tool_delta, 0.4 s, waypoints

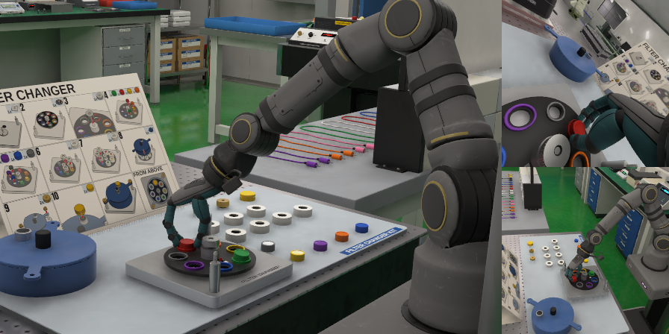R -88 478 1309, 0 100 1, -96 0 29, 21, tips 14 20 104, 21 54 105, 6 53 104. Base. Camera 537, 1 26 97, 100 -4 0

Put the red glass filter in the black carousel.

R499500485500500500513t500495500i500508500m500509501 B500500500
